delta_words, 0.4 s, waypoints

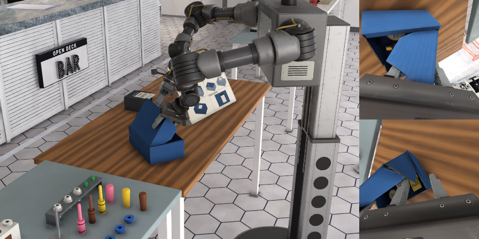R -117 769 2004, -51 81 -29, -13 26 96, 48. L -81 784 1790, -57 79 25, -81 -48 -33, 57. Base. Camera 924, 0 39 92, 100 1 0

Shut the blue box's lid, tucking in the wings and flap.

R left 12 up 2 away 11 tipnear 1 cw 1 tipright 4 open 4 L left 6 down 1 away 9 tipaway 1 ccw 1 tipright 2 open 19 B500500500
